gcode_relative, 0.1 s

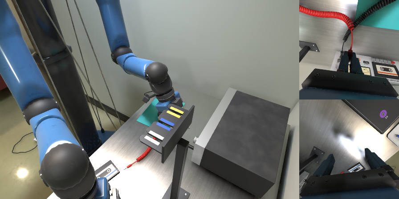R 549 -353 133, 6 0 -100, -68 -73 -5, 94. L 558 41 95, 45 0 -89, 0 100 -1, 11. Camera 754 -402 653, -44 60 -67, 82 58 -2

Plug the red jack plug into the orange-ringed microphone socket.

T2 G91 G1 X3.0 Y10.9 Z-8.7 A0.2 B4.2 C0.0 S0.2
